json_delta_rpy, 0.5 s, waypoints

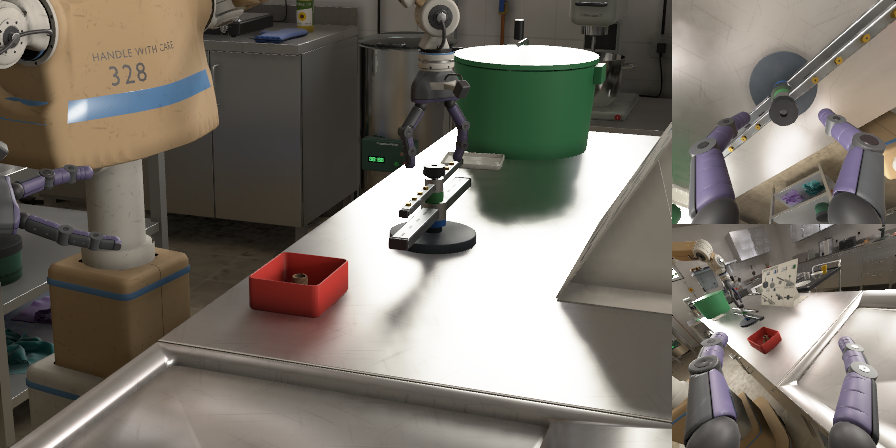R 371 -463 223, 56 82 -14, 75 -57 -34, 126, tips 0 -74 146, 0 74 147. L 487 253 149, 2 -2 -100, -49 -87 1, 80, tips 0 49 146, 0 -48 146. Base. Camera 1250 -1435 585, -47 83 -29, 87 49 0

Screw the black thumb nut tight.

{"right": {"position": {"x": -0.7, "y": 0.9, "z": 0.4}, "rotation": {"roll": -0.1, "pitch": 0.0, "yaw": 0.0}}, "left": {"position": {"x": -51.7, "y": 51.7, "z": 53.6}, "rotation": {"roll": -14.8, "pitch": -10.0, "yaw": 14.1}, "thumb": {"thumb_x": 0.0, "thumb_y": 0.8, "thumb_z": -0.3}, "index": {"index_x": 0.0, "index_y": -0.4, "index_z": 0.0}}, "base": {"forward": 0.0, "left": -0.1, "turn_left": 0.0}}
